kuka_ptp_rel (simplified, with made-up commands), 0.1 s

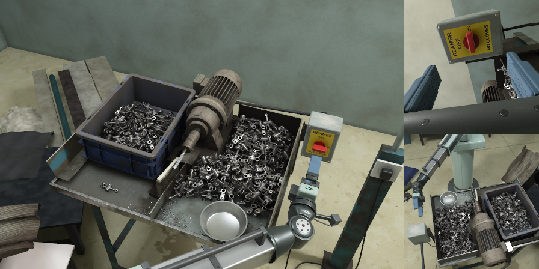R joints 40 81 119 127 101 -41 166, 832 -473 174, 100 0 0, 0 1 -100, 94. Camera 54 -444 965, 69 28 -67, 38 -93 0

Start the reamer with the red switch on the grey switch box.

PTP_REL {A1 0.22, A2 -0.03, A3 -1.9, A4 -1.9, A5 -0.05, A6 -0.22, A7 0.01}
